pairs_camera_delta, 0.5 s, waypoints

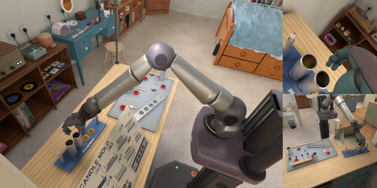R -333 197 843, -8 71 70, -99 -10 -1, 54, tips 15 12 125, 24 81 125, 7 81 125, -10 40 66, -21 39 59. Base. Camera 891, 8 -71 -70

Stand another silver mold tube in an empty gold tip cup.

position x=+54 y=-91 z=+43 rotation rx=+0.2 ry=-4.7 rz=-4.5 grip=+1 thumb thumb_x=+0 thumb_y=+0 thumb_z=+0 index index_x=+0 index_y=+0 index_z=+0 middle middle_x=+0 middle_y=+0 middle_z=+0 ring ring_x=+0 ring_y=+0 ring_z=-1 little little_x=-1 little_y=+0 little_z=+0 | base forward=+0 left=+0 turn_left=+0.0
